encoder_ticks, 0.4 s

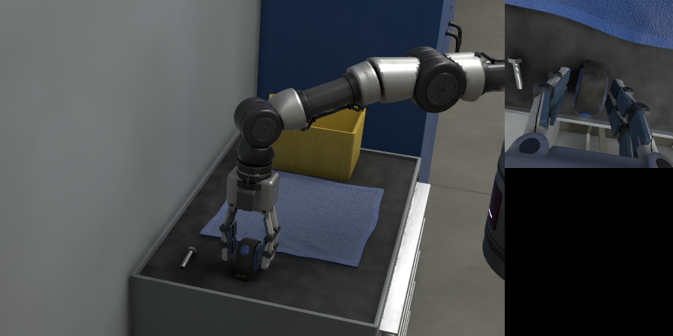R joints -33 80 26 3 72 -56, 600 388 46, 1 7 -100, -100 3 0, 63. Torso joints 209. Camera 254 1658 918, 23 -85 -47, -96 -28 4
1672,2961,2341,2086,2863,1407,63,209

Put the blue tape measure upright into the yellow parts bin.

1671,2984,2304,2085,2879,1408,22,209
